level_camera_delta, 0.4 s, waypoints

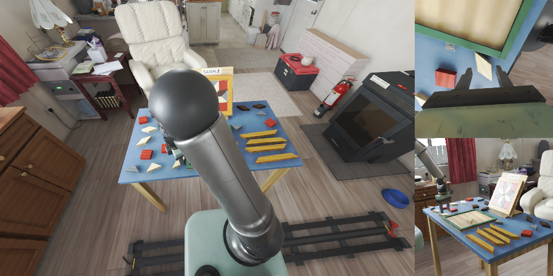R -143 637 378, 0 100 1, 48 1 -88, 54. Base. Camera 688, 0 78 62, 100 0 0

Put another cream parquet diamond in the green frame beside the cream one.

R500528500499500500500
